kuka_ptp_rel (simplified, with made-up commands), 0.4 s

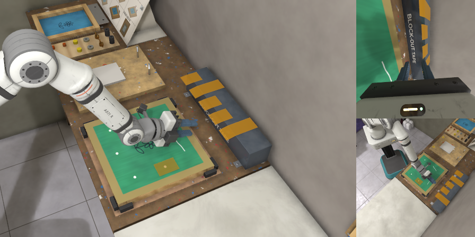R joints -21 56 99 -2 -40 91, 755 280 91, 84 36 -41, 37 16 91, 32. Torso joints 534. Base. Camera 641 -498 990, 6 67 -74, 100 -6 3

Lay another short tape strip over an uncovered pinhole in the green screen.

PTP_REL {A1 -0.37, A2 3.52, A3 -6.71, A4 0.36, A5 0.82, A6 0.20}
